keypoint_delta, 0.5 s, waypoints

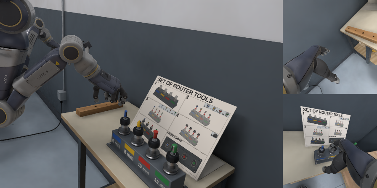R -88 300 730, -3 94 34, 100 0 8, 70, tips 15 4 124, 24 89 126, 7 89 126, -10 41 66, -21 39 59. L -456 310 1253, 0 100 0, -89 0 -45, 96, tips 15 12 123, 21 -106 124, 4 -106 125, -13 -107 122, -28 -104 102. Base. Camera 529, 4 34 94, 99 -11 0

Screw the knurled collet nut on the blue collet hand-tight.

R483495477493492511492491523t500500500i500500500m500500500r500500500l499500500 L500500500 B500500500
